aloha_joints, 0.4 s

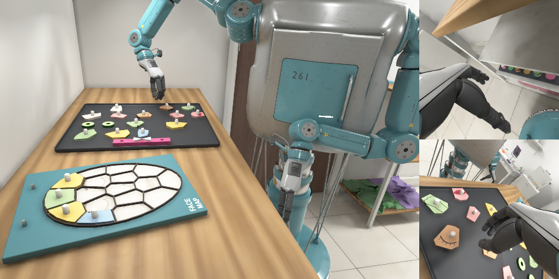R joints 52 132 -115 95 -8 63 30, 33 -562 876, 1 0 -100, 58 81 0, 18, tips 15 30 124, 24 63 126, 6 63 125. L joints 13 9 -72 109 -22 -92 70, 269 -21 681, -13 0 -99, -99 0 13, 96, tips 15 12 123, 21 -106 124, 4 -106 125. Torso joints 264. Base. Camera 975 -53 1181, -87 -26 -42, -31 95 6
[0.227, 0.154, -1.253, 1.898, -0.380, -1.602, 1.220, 1.00, 0.015, 0.012, 0.123, 0.021, -0.106, 0.124, 0.004, -0.106, 0.125, 0.902, 2.299, -2.016, 1.653, -0.131, 1.096, 0.524, 0.18, 0.015, 0.030, 0.124, 0.024, 0.063, 0.126, 0.006, 0.063, 0.125, 0.264, 0.000, 0.000, 0.000]

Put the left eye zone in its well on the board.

[0.227, 0.154, -1.253, 1.896, -0.380, -1.601, 1.221, 1.00, 0.015, 0.012, 0.123, 0.021, -0.106, 0.124, 0.004, -0.106, 0.125, 0.982, 2.342, -2.179, 1.630, -0.175, 1.115, 0.413, 0.19, 0.015, 0.031, 0.124, 0.024, 0.063, 0.126, 0.006, 0.063, 0.125, 0.264, 0.000, 0.000, 0.000]
